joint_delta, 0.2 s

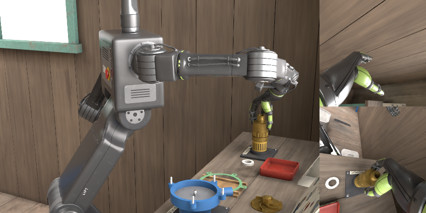R joints 93 37 -108 85 129 -55 -70, 481 -101 123, 2 0 -100, -19 98 -1, 63, tips 15 7 125, 24 86 125, 6 86 126, -10 41 63, -22 40 57. L joints -27 14 70 124 96 -56 57, 299 480 265, 81 -58 11, -59 -77 25, 96, tips 15 12 123, 21 -106 124, 4 -106 125, -13 -107 122, -28 -104 102. Torso joints 434. Base. Camera -317 -1534 641, 26 93 -27, 96 -28 -2

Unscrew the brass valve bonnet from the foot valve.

R574537397612436692756499t500501500i500500500m500500500r500500502l500500501 L500501501501499500503500 T499 B500500500
